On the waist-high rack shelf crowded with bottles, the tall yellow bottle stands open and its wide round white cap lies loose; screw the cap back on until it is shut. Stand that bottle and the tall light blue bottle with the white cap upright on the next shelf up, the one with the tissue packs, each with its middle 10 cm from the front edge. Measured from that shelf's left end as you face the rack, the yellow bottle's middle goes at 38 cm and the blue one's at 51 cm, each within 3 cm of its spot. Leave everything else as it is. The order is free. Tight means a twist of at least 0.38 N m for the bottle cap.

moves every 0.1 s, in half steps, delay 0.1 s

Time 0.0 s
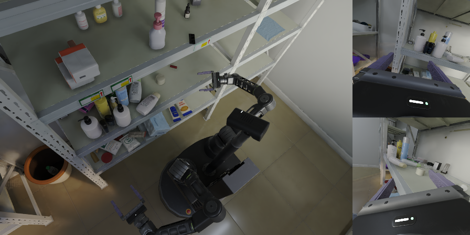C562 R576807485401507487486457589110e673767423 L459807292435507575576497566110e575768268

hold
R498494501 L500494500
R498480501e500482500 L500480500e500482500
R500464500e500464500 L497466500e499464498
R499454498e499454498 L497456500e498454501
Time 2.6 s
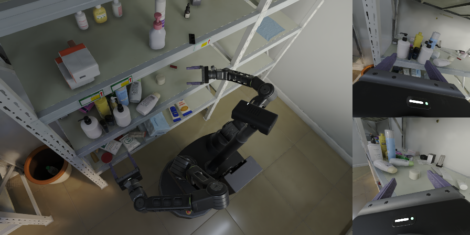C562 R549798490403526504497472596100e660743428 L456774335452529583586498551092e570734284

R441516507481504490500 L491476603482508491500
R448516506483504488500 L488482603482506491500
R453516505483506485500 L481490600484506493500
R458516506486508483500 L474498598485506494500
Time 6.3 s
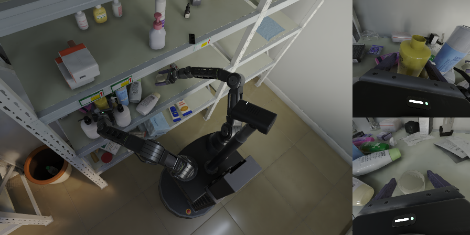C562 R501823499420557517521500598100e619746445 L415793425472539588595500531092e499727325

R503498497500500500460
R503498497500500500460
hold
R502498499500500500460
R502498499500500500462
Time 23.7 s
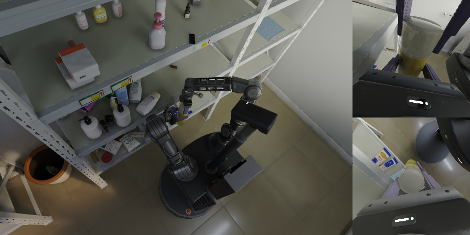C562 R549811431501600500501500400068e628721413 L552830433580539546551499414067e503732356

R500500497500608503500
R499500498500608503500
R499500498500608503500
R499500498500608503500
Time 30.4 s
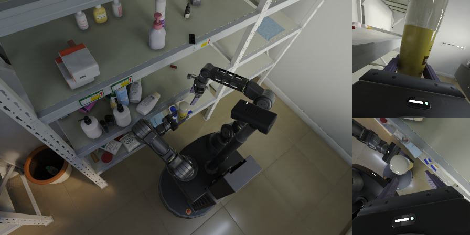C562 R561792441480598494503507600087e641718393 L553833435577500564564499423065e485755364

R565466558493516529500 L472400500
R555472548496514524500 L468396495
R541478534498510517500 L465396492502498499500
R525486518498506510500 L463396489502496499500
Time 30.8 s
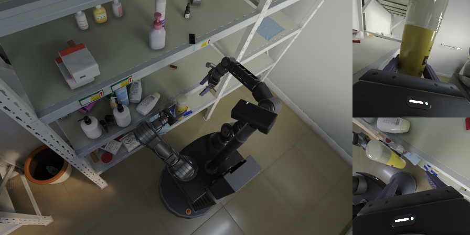C562 R576784455457590493513514598087e645719385 L546810435578501563563500422065e493735346

R511494507 L462398485502494499500
L460398483502492499500
L459398482502492499500
L458398480502490499500
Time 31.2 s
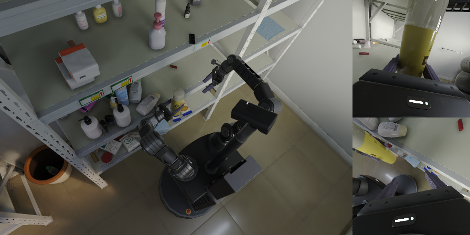C562 R578783457454589492514516598087e645719386 L537788432575501567567499425065e503725329

L457400479503488500500
L457400476503488500500
L457400476502486499500
L457400476502486499500
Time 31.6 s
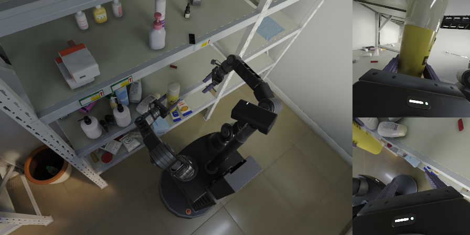C562 R578783457454589492514516598087e645719386 L527767428568500573573500432065e515720313

L457402476503486500500
L456402474501484502500
L454402473500482500500
L453402471502480499500
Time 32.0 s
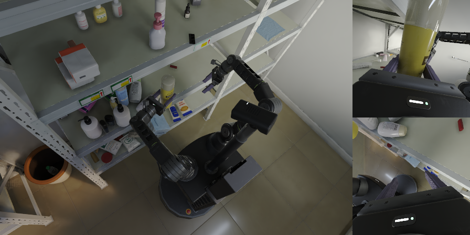C562 R578783457454589492514515598087e645719386 L518748423561501580580500439065e524720304

L453402471503480500500
L453404471503478500500
L452404472502478499500
L452404472500476500500
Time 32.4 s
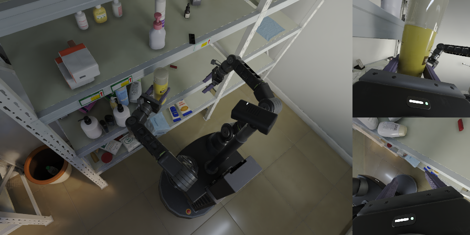C562 R578783457454589493514515598087e645719386 L506725416545500589589500455065e535721294

L450404471501474502500
L450404471503472500500
L449404469502470499500
L449408469500470500500
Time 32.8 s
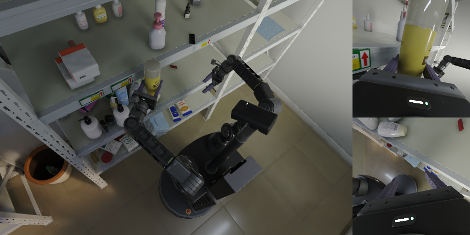C562 R578783457454589493514515598087e645719386 L496707410529500596596500471065e540722292

L450412471501468502500
L452416472503466500500
L453422474502466499500
L457430476500464500500
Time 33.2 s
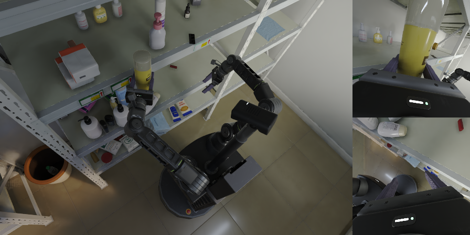C562 R578783457454589493514515598087e645719386 L483686403502500600600500498065e547722294

L458436477501464502500
L464446481501464502500
L467458485501462502500
L471468490501462502500
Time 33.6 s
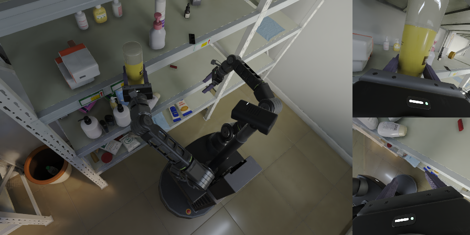C562 R578783457454589493514515598087e645719386 L474673399474500597597500526065e554721299

L477478493500464500500e551498544
L477482503500466500500e543496553
L470484517500472500500e523494553
L459486536500480500500
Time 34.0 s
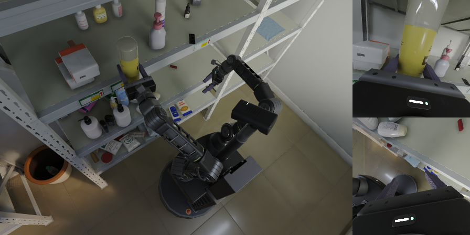C562 R578783457454589493514515598087e645719386 L469669398451500587587500549065e561720307

L449490555500488500500
L443494570
L442500578501498502500
L444506580
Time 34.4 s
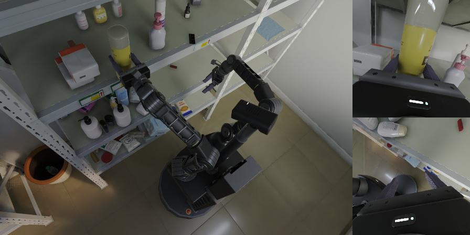C562 R578783457454589493514515598087e645719385 L459667411443501582582500557065e555717318

L447512577
L454516564
L466518546
R502498496 L480518529
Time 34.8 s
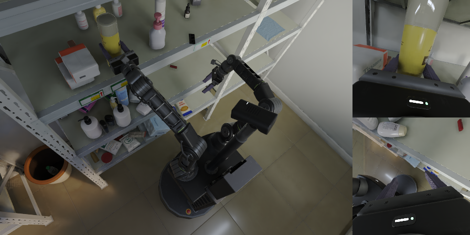C562 R578783457454589493514515598087e645719385 L446670428442500581581500558065e542715328

L490516513
L500514503
L502508499
L503502497
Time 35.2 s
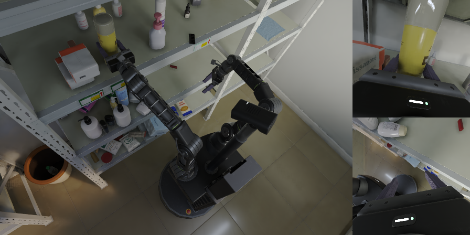C562 R578783457454589493514515598087e645719385 L443675433442499582582500558065e539715329

L500502497499500498500
hold
L502502496
hold
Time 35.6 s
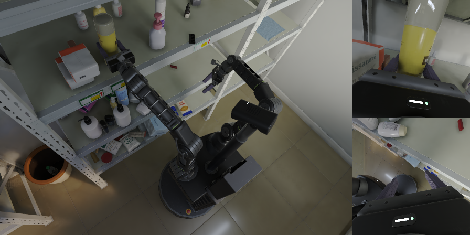C562 R578783457454589493514515598087e645719386 L443675433442500582582500558065e539715329

hold
L502504496500500500523
hold
hold
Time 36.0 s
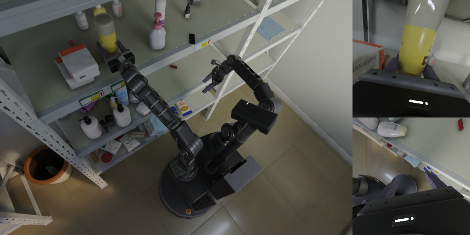C562 R578783457454589493514515598087e645719386 L443675433442500581581500558065e539715329

hold
hold
hold
hold
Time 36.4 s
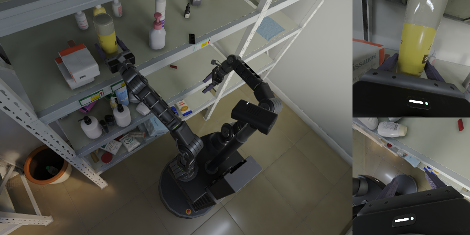C562 R578783457454589493514515598087e645719386 L443676433442500582582500558088e539715329

hold
L505498491
L514498479
L528498464
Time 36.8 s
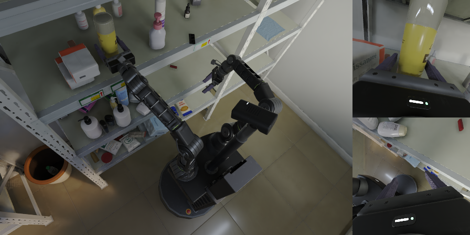C562 R578783457454589493514515598087e645719386 L444676431442500582582500558088e541715327

L541498443
L551498427
L557500415
L550510410500500500504
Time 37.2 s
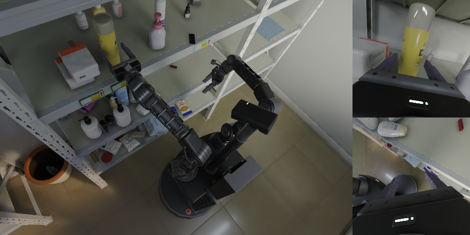C562 R578783457454589492514516598087e645719386 L452676421442500582582500558088e550716319

L540522410
L527540413
L514558416500500500500
L505572424
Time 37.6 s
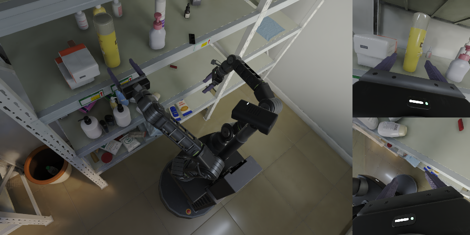C562 R578783457454589492514516598087e645719386 L461682399442499582582500558092e565723302

L501582435500500500500
L496590454501500502500e515536439
L493596475e500534440
L492598499500496500500
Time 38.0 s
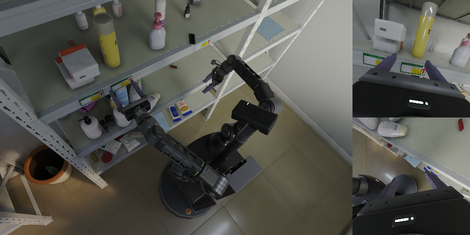C562 R578783457454589493514515598087e645719386 L462698387443497582582500557092e568729290

L491596523502496499500
L489590540502494499500
L487584554500494500500e370522436
L489580566498494501500e354514464
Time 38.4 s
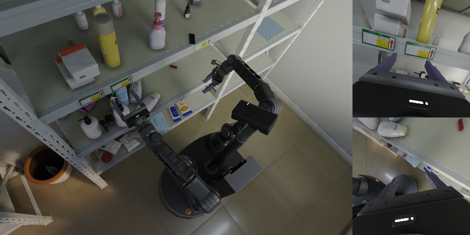C562 R579783457454589493514515598087e645719386 L459722392440496580580499560092e548737271

L493572573500494500500e369496504
L495570579500492500500
L495570582500490500500
L496570581500490500500
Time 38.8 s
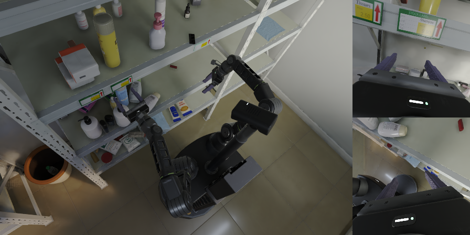C562 R578783457454589493514515598087e645719385 L457736407437496577577500563092e527735274

L498568579500490500500
L500570575499488498500
L503576570499486498500
L505582560499484498500
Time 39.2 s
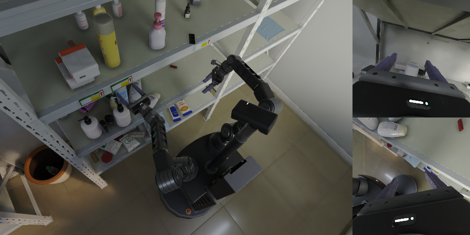C562 R578783457454589493514515598087e646719385 L457754427430497571571500570092e516721306

L510588546499482498500
L516590529499482498500
L520590509497482497500
L521578494497482497500
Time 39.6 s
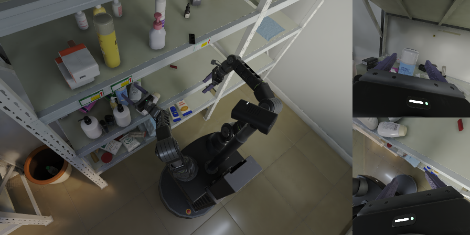C562 R578783457454589493514515598087e646719385 L459772436422498562562500578092e516719328

L516558485499486498500
L510536484499492498500
L505518488499496498500
hold
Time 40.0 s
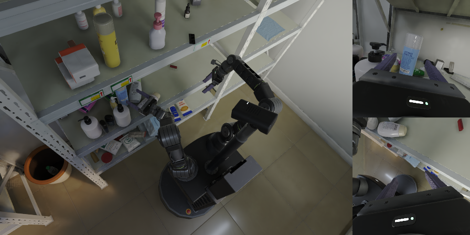C562 R578783457454589493514515598087e645719385 L462786434416500554554500584092e517721343

hold
hold
L489498506e505500506
L476498515e503504513
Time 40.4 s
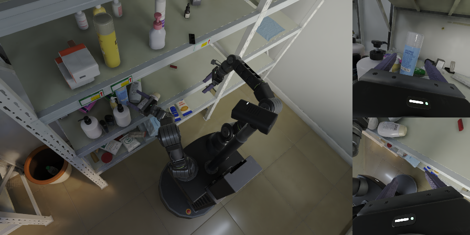C562 R578783457454589493514515598087e645719385 L462786434416500554554500584092e517720343

L459498526
L444498533
L436498539
L433498542
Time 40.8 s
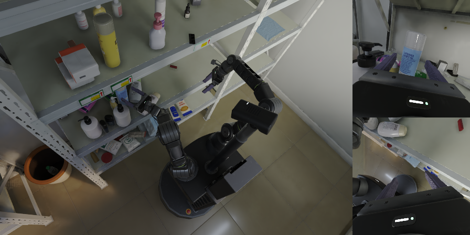C562 R578783457454589493514515598087e645719385 L450786442415500553553500585092e516723349

L441498535
L453498528
L468498518
L480498511
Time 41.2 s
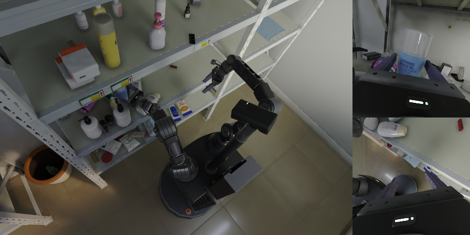C562 R578783457454589493514515598087e646719385 L439786449415500553553500585092e513726354

hold
L497498500
hold
L500498497500500500460
hold
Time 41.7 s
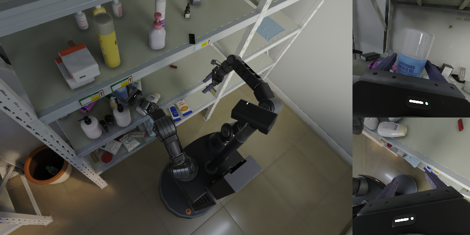C562 R578783457454589493514515598087e645719385 L438786449416500554554500584092e513726355

hold
hold
hold
hold
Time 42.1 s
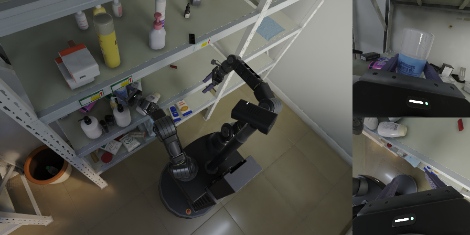C562 R578783457454589493514515598087e645719385 L438786449416500554554500584067e513726355

hold
hold
L500494497
L502484496
L503466495
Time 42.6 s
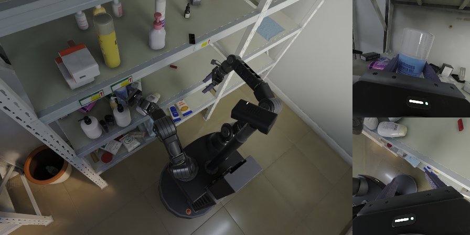C562 R578783457454589492514515598087e645719385 L438785449416501554554500584066e513726354

L506444495
L508432494
L507432496
L506444498
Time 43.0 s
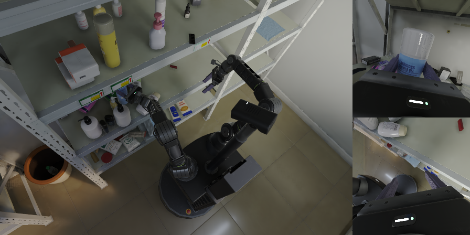C562 R578783457454589493514515598087e646719385 L439773449416501554554500584066e514722346

L505460496
L503474497
hold
hold
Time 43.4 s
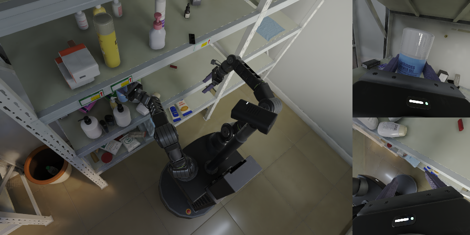C562 R578783457454589493514515598087e646719385 L439768448416501554554500584066e515721343

hold
L514494489
L529494479
L549490468
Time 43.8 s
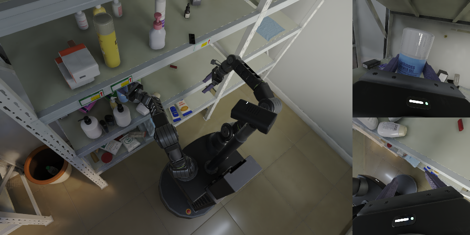C562 R578783457454589493514515598087e646719385 L442768446416501554554500584066e515721340

L563488457
L577484445
L582478439501498502500
L579470435501496502500
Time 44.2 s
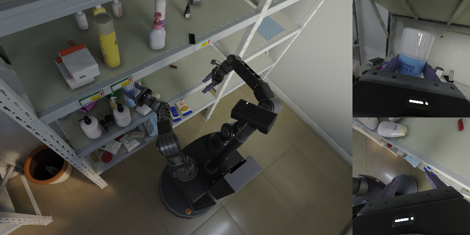C562 R578783457454589492514516598087e645719385 L458765435415501553553501585066e517718328

L574462432503496500500
L567454430
L557446428
L545436429501502502500e483530400
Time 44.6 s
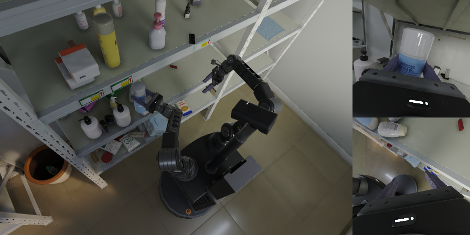C562 R578783457454589492514516598087e645719386 L473756420415501552552500585066e517720309

L538426430501506502500e478542394
L528420433501510502500e490550390
L521414437503512503500e495560393
L516408440503514503500
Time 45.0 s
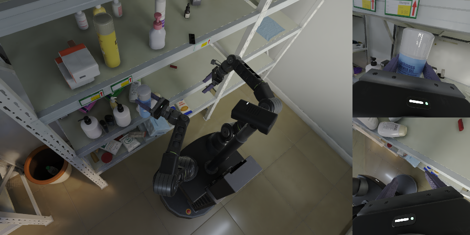C562 R578783457454589492514516598087e645719386 L480740405418501557557501582066e514731285

L511404444503516500500
L505400449503518500500
L502398455503520503500
L501396460503520503500e477544472
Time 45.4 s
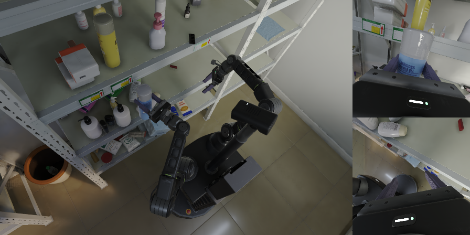C562 R578783457454589493514515598087e645719386 L481722395425501566566500575066e512742273

L498394466501520502500e473530489
L497394474501520502500e476514502
L496392480504520502500e480500514
L498390488503518500500e482484525
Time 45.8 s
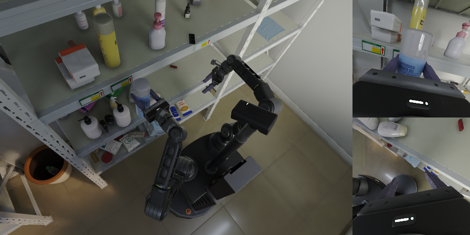C562 R578783457454589493514515598087e645719386 L480700388436501577577500564066e507749270

L502390499501518502500e484470537
L506392513503518503500
L509394524504516502500
L516404539503512500500
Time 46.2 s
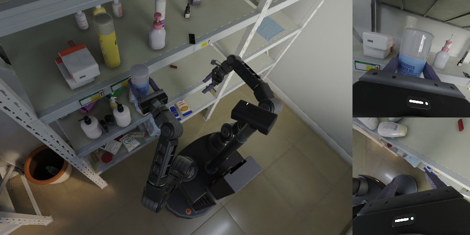C562 R578783457454589493514515598087e645719385 L480674390449501586586500551066e504740281

L525414552503508500500
L532426567
L534438576
L526450582
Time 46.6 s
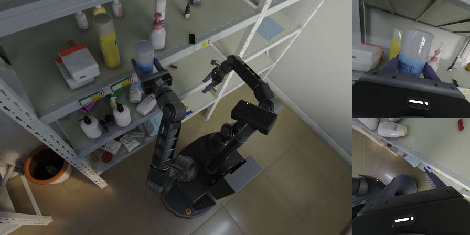C562 R578783457454589493514515598087e645719385 L486658405452501588588500548066e510727297

L510460585
L487472585
L470482587
L456492588
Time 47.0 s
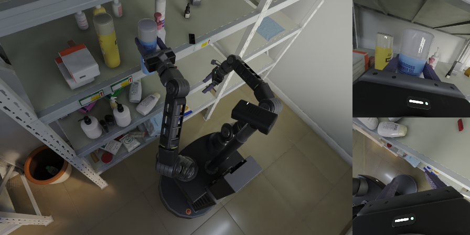C562 R578783457454589493514515598087e645719385 L485653425452500588588499548066e518719313

L450502587
L449510580
L453514572
L463516556
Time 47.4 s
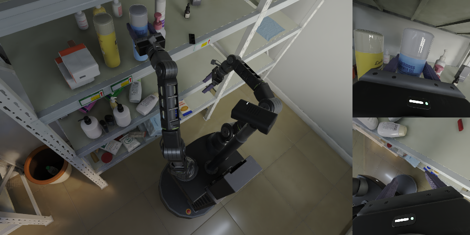C562 R578783457454589493514515598087e646719385 L476655442452500588588500548066e522717325

L472518538500498500500
L484518518
L493516504
L499510496
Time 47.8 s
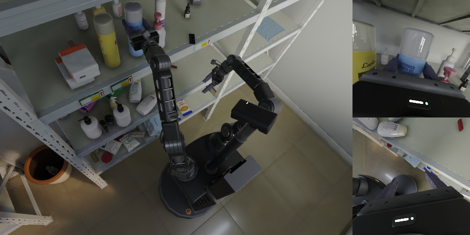C562 R578783457454589493514515598087e646719385 L470660451452500588588500548066e522718332

L501504494
hold
hold
L500502497
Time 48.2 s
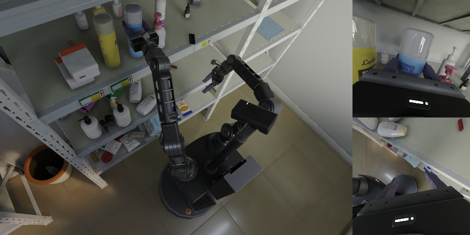C562 R578783457454589493514515598087e645719385 L470661451452500588588500548066e522717332

L500504497
hold
L500506497
hold
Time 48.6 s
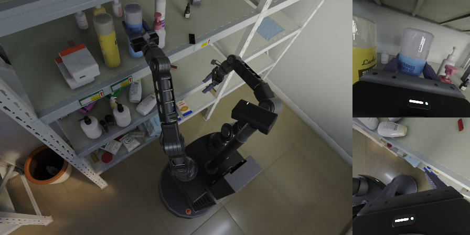C562 R578783457454589493514515598087e645719386 L470661451452500588588500548066e522717331

hold
L499508498499500498522
hold
hold
